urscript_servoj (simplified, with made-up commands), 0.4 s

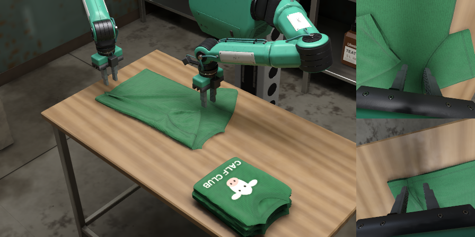R joints 104 32 -109 99 -81 77 -26, 594 -133 63, 0 0 -100, -100 1 0, 32. L joints 104 53 -112 132 89 -76 -13, 420 210 37, 0 -1 -100, -100 1 0, 34. Torso joints 520. Base. Camera 1554 1310 1177, -53 -59 -61, -72 69 -5
right: servoj([1.8068, 0.5627, -1.9038, 1.7234, -1.4079, 1.3392, -0.4544])
right: rq_move(181)
left: servoj([1.8160, 0.9218, -1.9562, 2.3057, 1.5538, -1.3276, -0.2202])
left: rq_move(176)
set_torso([0.520])
set_base([0.000, 0.000, 0.0000])

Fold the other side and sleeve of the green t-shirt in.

right: servoj([1.8485, 0.6556, -1.9118, 2.0310, -1.4489, 1.3257, -0.2405])
left: servoj([1.8257, 0.9356, -1.9512, 2.3426, 1.5580, -1.3378, -0.1981])
set_torso([0.521])
